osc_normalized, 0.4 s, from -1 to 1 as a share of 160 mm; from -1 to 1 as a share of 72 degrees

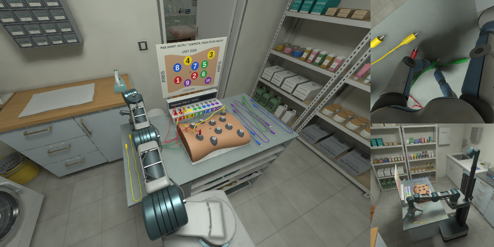R 676 169 908, 0 -1 -100, 28 -96 1, 20, tips 0 -19 157, 124 0 138, 0 19 157, -124 0 138. Base. Camera 15 133 1569, 65 -27 -71, -38 -93 0

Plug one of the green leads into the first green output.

[0.001, 0.001, -0.056, 0.000, 0.000, 0.000, 0.75, 0.000, 0.000, 0.000, 0.000, 0.000, 0.000, 0.000, 0.000, 0.000, 0.000, 0.000, 0.000, 0.000, 0.000, 0.000]
